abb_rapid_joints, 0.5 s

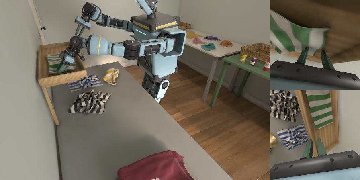R joints 108 33 -71 94 70 -96 -34, 559 -169 1276, 57 0 -82, 82 1 57, 16. L joints 101 15 -83 49 65 -61 -143, 744 157 1164, 67 -5 -74, 3 100 -4, 41. Torso joints 514. Base. Camera 715 1145 1611, -36 -75 -56, -90 44 0
T_ROB_R: MoveAbsJ [108.4,32.9,-70.9,94.1,69.8,-96.3,-34.0], vmax, fine, tool0;
T_ROB_R: g_MoveTo 15.6;
T_ROB_L: MoveAbsJ [101.4,15.3,-83.0,48.9,65.5,-61.5,-143.2], vmax, fine, tool0;
T_ROB_L: g_MoveTo 40.9;
Set_torso [514.4];
Set_base [0.0,0.0,0.0];

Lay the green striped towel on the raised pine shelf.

T_ROB_R: MoveAbsJ [108.4,32.9,-70.9,94.0,69.8,-96.2,-34.1], vmax, fine, tool0;
T_ROB_L: MoveAbsJ [101.1,15.3,-83.0,48.9,65.3,-61.2,-143.1], vmax, fine, tool0;
Set_base [0.1,0.0,0.0];
